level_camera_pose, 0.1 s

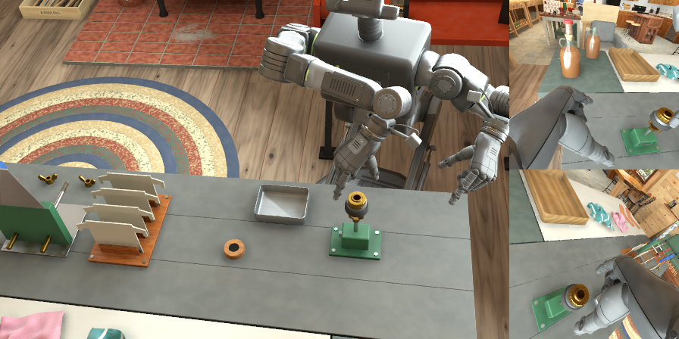R 125 1100 926, 2 100 -2, -88 1 -47, 65, tips 15 -8 124, 15 101 125, 6 44 74, -10 40 66, -21 39 60. L 337 1098 916, -67 74 -1, -1 0 100, 67, tips 15 9 124, 15 -101 125, 6 -44 75, -10 -40 66, -21 -39 60. Camera 1329, -8 74 67, 99 10 0
R531775481502600498412501453065t500500500i500500500m500500500r500500500l500500500 L584775479433574499499500600067t500500500i500500500m500500500r500500500l500500500

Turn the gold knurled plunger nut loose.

R533776480500600500412500453065l500500501 L584774479433574499499500600067i500498500m500501501l500500501
